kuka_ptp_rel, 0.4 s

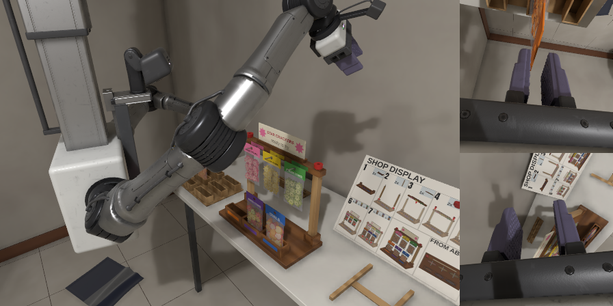R joints 140 34 -101 56 -82 86 65, 611 -330 660, 71 0 -71, -49 -72 -49, 38. L joints 114 64 -113 123 92 -103 -17, 407 364 194, -10 33 -94, -95 -30 0, 16. Torso joints 188. Camera 120 -941 801, 27 86 -44, 94 -32 -4

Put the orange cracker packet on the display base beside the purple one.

R: PTP_REL {A1 -0.01, A2 -0.05, A3 0.00, A4 -0.11, A5 -0.01, A6 -0.01, A7 -0.07}
L: PTP_REL {A1 -3.26, A2 1.75, A3 -1.42, A4 0.29, A5 -4.33, A6 2.68, A7 -1.28}
